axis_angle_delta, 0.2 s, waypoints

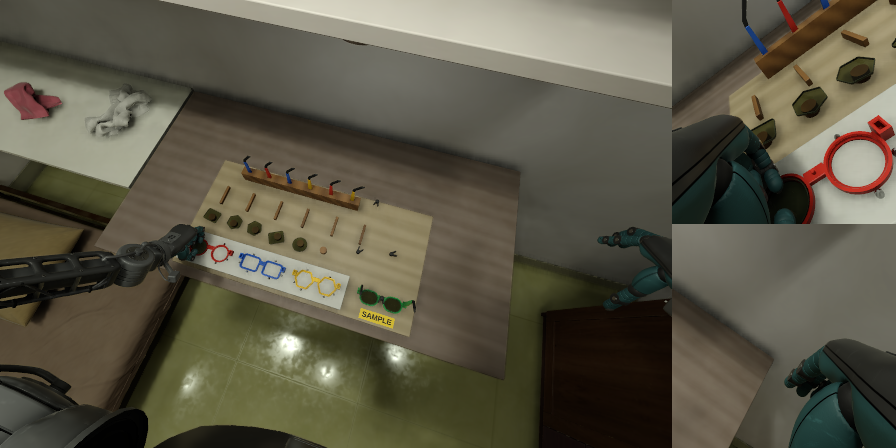R 450 -408 340, 0 0 -100, 100 0 0, 96, tips 15 -12 123, 21 106 124, 4 106 125, -13 107 122. L 319 480 21, 1 0 -100, -100 -3 -1, 8, tips 17 -30 105, 18 -63 106, 6 -43 74, -10 -40 66. Base. Head 17 69. Camera 214 17 822, 35 11 -93, 30 -96 0

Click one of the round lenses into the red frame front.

right position: -0.1 -0.2 0.1; rotation: -0.97 0.22 -0.10 0.1; thumb: 0.0 0.0 0.0
left position: -0.3 -0.1 -0.2; rotation: -0.16 0.98 0.11 0.6; gripper: 1.3; thumb: 0.1 0.4 0.4; index: -0.1 -0.4 0.5; middle: 0.0 0.0 0.0; ring: 0.0 0.0 0.1
